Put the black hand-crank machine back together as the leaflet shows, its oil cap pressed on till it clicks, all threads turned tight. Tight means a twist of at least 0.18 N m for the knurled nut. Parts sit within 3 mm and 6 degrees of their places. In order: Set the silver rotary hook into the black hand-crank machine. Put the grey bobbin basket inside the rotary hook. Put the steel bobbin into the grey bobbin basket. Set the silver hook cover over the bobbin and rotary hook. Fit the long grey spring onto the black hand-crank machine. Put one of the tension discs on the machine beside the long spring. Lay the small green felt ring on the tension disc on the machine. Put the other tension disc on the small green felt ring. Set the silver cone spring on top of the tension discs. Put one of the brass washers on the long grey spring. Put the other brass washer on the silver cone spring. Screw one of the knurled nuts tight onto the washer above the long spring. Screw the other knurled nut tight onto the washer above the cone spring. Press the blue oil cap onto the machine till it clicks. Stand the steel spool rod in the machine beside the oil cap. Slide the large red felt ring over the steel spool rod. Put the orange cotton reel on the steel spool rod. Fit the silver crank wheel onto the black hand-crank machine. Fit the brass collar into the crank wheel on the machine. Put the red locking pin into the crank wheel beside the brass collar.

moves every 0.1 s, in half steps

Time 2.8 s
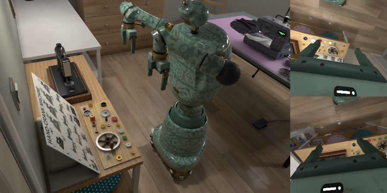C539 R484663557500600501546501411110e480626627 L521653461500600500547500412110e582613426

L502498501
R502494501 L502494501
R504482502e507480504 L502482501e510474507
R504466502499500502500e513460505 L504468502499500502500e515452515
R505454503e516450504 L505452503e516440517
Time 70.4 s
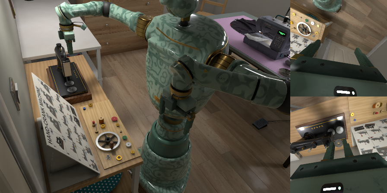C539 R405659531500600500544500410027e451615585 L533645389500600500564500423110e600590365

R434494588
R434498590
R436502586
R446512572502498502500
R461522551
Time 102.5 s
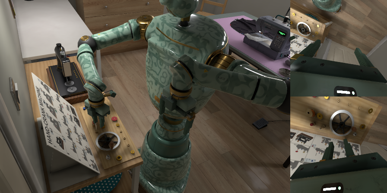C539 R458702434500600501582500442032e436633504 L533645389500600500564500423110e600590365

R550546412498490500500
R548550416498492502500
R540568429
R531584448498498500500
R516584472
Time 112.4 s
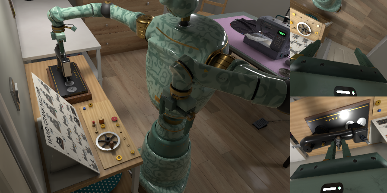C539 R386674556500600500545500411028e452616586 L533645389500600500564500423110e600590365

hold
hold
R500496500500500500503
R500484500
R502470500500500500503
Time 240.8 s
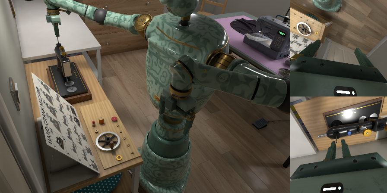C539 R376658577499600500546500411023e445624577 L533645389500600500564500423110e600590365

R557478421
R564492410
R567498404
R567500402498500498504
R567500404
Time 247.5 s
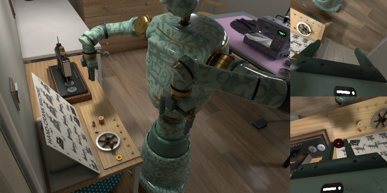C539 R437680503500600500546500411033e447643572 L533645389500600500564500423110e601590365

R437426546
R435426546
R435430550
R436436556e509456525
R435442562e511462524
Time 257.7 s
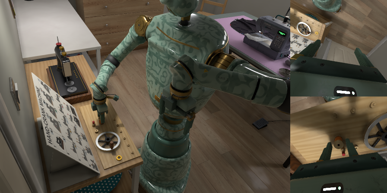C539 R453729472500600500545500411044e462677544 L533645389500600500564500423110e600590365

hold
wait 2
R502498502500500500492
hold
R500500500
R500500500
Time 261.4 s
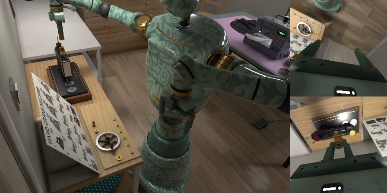C539 R388646557500600499546499411027e450616584 L533645389500600500564500423110e601590365

R443498591
R443500591
R448504586e464504455
R459514567e471498460
R472524547e482500471
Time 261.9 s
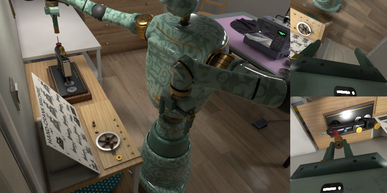C539 R375647578500600499546499411027e443617575 L533645389500600500564500423110e601590365

R485526524
R493520507
R498514500
R500508500
R500502500
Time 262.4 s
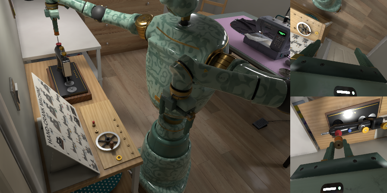C539 R374651581500600500546500411027e442619574 L533645389500600500564500423110e600590365

hold
hold
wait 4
R502504500
R502508502
R502510502
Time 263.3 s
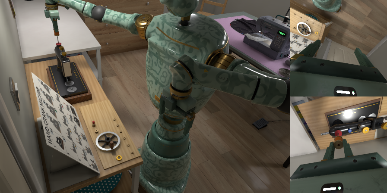C539 R374652581500600500546500411027e442619574 L533645389500600500564500423110e600590365

R502510500
R502516500
R502524500
R500536500
R500544500
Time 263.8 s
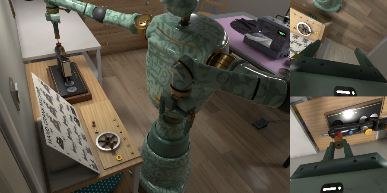C539 R374658580500600500546500411027e444621576 L533645389500600500564500423110e600590365

R500542500
R500530500
R502518500
R502510500
hold
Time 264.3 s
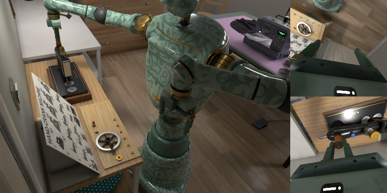C539 R374666580500600500546500411027e445623578 L533645389500600500564500423110e600590365

hold
hold
R500498500500500500510
R500498500500500500508
hold
hold
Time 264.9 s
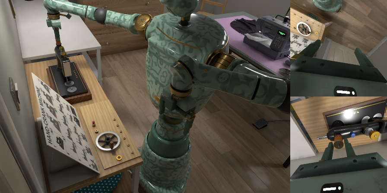C539 R374666580500600500546500411035e445623577 L533645389500600500564500423110e600590365

R502492500500500500506
R502480500
R507464491498506500500
R518452474494514497500
R531454450491522495500
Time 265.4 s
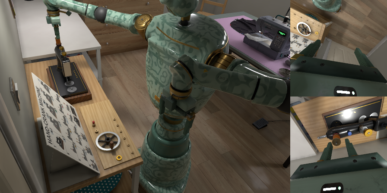C539 R375659578500600498542498409041e446621578 L533645390500600500564500423110e600590365

R545474423489526492500
R557492407487526490500
R562498399487526488500
R562498399487528488500
R560498399487528488500
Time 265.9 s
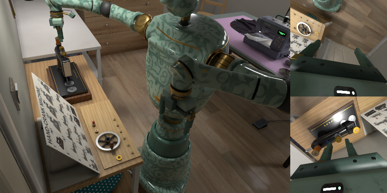C539 R389656555506599488518488402041e452615586 L533645390500600500564500423110e600590365

R562498399487526488500
R562498399487526488500
R560500399488526486500
R560504399488526486500
R560512401488526486500
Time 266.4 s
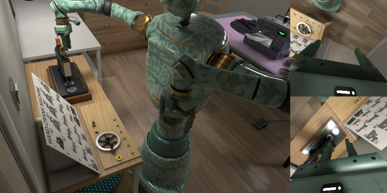C539 R405657528511597477492478403041e453614587 L533645389500600500564500423110e600590365

R561520403488526484500
R561530405488526484500
R559538409490526485500
R558546411490526483500
R557552417490526483500
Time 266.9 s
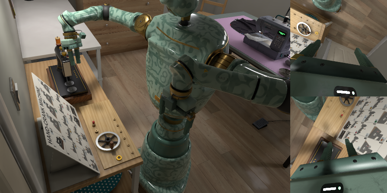C539 R421665504517593466466473410041e450620583 L533645389500600500564500423110e600590365

R555558419490526483500
R555560419492524483500
R555560421492524483503
R557560421492524481500e486550466
R555558421492524481500
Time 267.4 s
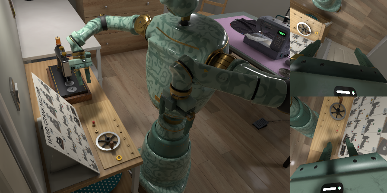C539 R435681483523587456443476422044e446633576 L533645389500600500564500423110e600590365

R555558421492524481500
R555560419492524481500
R555560421492522481500
R555560421493522479500
R555560421493524479500
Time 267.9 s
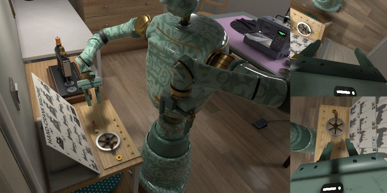C539 R450697462528580447424484437044e445650563 L533645389500600500564500423110e600590365

R557560421495522479500
R557560423495522477500
R553560422495520479500
R552564426496516483500
R542568439497512490500
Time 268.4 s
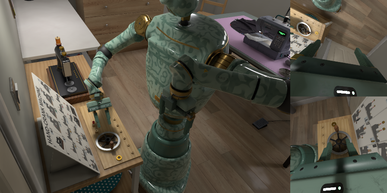C539 R464713442532572439412498452044e452668547 L533645389500600500564500423110e600590365

R527570463499506496500
R512560483
R505540495
R500522500
R500512500
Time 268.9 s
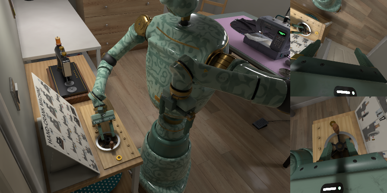C539 R468726437532571437411499454044e457674542 L533645389500600500564500423110e600590365

hold
hold
R500500502
hold
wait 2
R500510500
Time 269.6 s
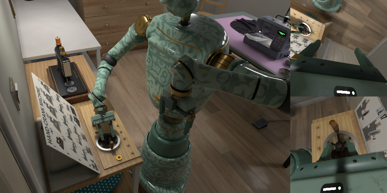C539 R468727437531571437411499454044e457675542 L533645389500600500564500423110e600590365

R502520500
R502524500
R500520500
R500512500
R500508500
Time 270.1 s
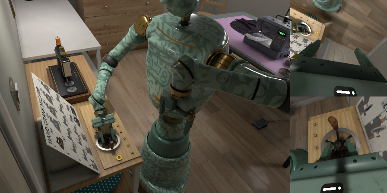C539 R468732437531571437411499454044e459676541 L533645389500600500564500423110e600590365

hold
hold
R502498500500500500478
hold
hold
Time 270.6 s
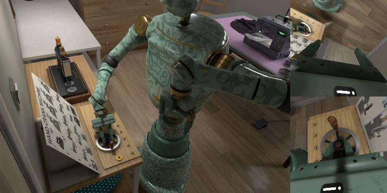C539 R468732437532571437411499454032e459676541 L533645389500600500564500423110e600590365

hold
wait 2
R500486502
R500468502
R500436502
R497412510496498499500
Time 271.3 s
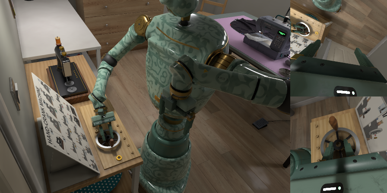C539 R468726437531572438411499454032e457674542 L533645389500600500564500423110e600590365

R493416525486492502500
R487430537473488505500
R486442545467486506500
R485446549467484508500e509480568
R487454549470482514500e512480562
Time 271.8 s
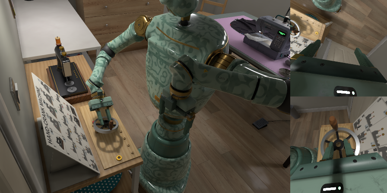C539 R465709447536558427417485447032e455667558 L533645389500600500564500423110e600590365

R488458547471482518500e511476556
R487460549473484523500
R487464549475484523500
R492470545478482525500
R494474542480482528500
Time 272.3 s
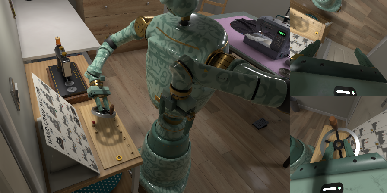C539 R462699459538548421432456441032e458660572 L533645390500600500564500423110e601590365

R497478540482482528500
R497482540482480528500
R499486538482480528500
R499488536484480528500
R501490536484480528500
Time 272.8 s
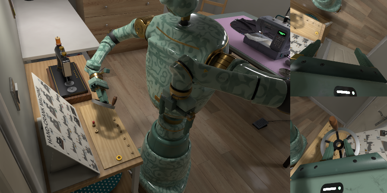C539 R461696469540545420455434440032e461655580 L533645389500600500564500423110e600590365

R499492536486478528500
R499496536486478528500
R497496536486478528500
R499498534486478528500
R498498534486478528500
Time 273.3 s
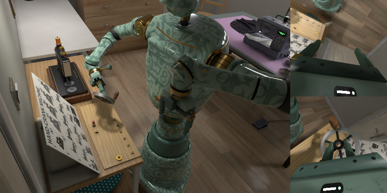C539 R461694479545546423491417445032e464651585 L533645389500600500564500423110e600590365

R498500532487480524500
R498500530489482523500
R499500520492486517500
R498498512494490511500
R499498506
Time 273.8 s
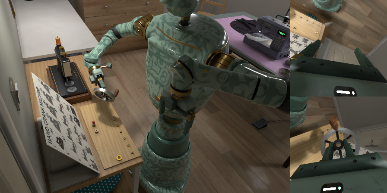C539 R460695486548548426514413453032e466649588 L533645389500600500564500423110e600590365

hold
hold
hold
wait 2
B499497500
B498492500
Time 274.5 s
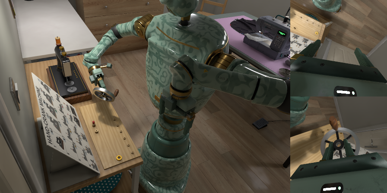C539 R460695486548548426514413453032e466649588 L533645390500600500564500423110e600590366

B497486500
B495480500
B494474500
B493470500
B492466500
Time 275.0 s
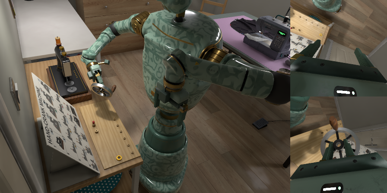C539 R455695497548548426514413453032e461649599 L528645400500600500564500423110e595590376

B490461500
B490458500
B489455500
B489453501
R500496500498500500500 B488451501
